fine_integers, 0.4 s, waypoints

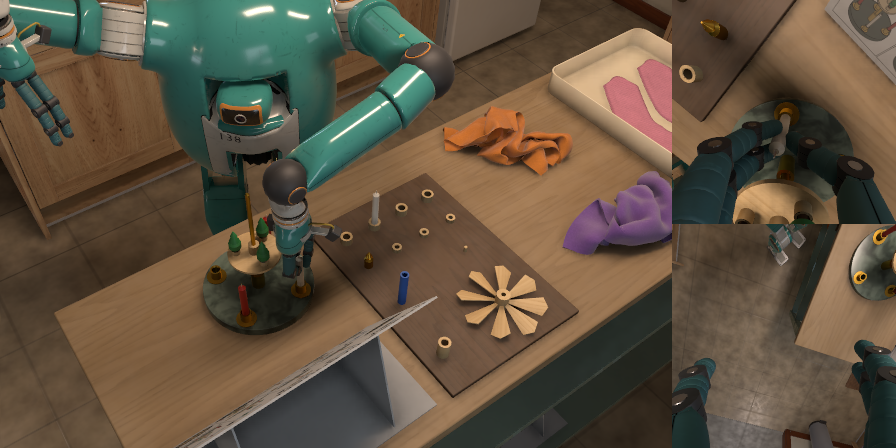R 351 -344 370, 0 0 -100, 64 77 0, 126, tips 0 -75 146, 12 74 147, -12 74 147. L 488 68 101, -10 5 -99, 92 -37 -11, 1, tips 0 9 145, 12 -10 146, -12 -8 146. Base. Camera 1303 39 1115, -66 8 -74, 12 99 0
35059,-34398,36973,-10757,-29515,-63,12610,0,-7490,14558,1151,7365,14673,-1152,7365,14673,48803,6774,10127,-25213,-17013,809,62,0,910,14467,1152,-954,14646,-1152,-770,14634,0,0,0

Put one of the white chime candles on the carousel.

35073,-34379,36939,-10755,-29509,-58,12610,0,-7487,14559,1151,7360,14675,-1152,7360,14675,48845,6809,10021,-25216,-17017,798,2018,0,2042,14515,1151,-1978,14687,-1152,-1991,14664,-4,-1,-1
